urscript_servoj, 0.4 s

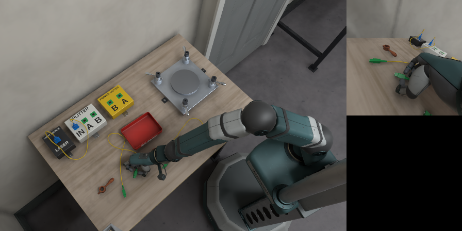R joints -67 48 100 -14 31, 290 613 -1, -19 33 -92, 73 68 9, 9, tips 18 30 107, 18 64 108, 7 44 75. Torso joints 570. Base. Camera -10 668 1199, 35 -24 -91, -45 -89 6
servoj([-1.1657, 0.8312, 1.7399, -0.2454, 0.5325])
rq_move(230)
set_thumb([0.018, 0.030, 0.107])
set_index([0.018, 0.064, 0.108])
set_middle([0.007, 0.044, 0.075])
set_torso([0.570])
set_base([0.000, 0.000, 0.0000])

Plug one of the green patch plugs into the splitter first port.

rq_move(253)
set_thumb([0.018, 0.033, 0.106])
set_index([0.019, 0.056, 0.108])
set_base([0.000, 0.000, -0.0001])
